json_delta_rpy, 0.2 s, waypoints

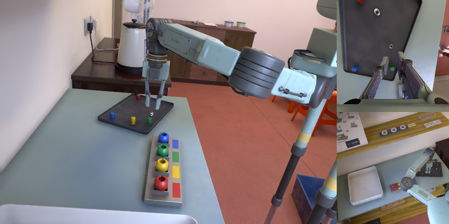R 709 19 69, -1 1 -100, -100 -4 1, 22. Camera 578 837 440, 8 -90 -44, -98 -14 11

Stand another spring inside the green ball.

{"arm": {"position": {"x": 4.8, "y": -19.5, "z": -20.0}, "rotation": {"roll": 0.0, "pitch": -0.1, "yaw": 0.2}}}
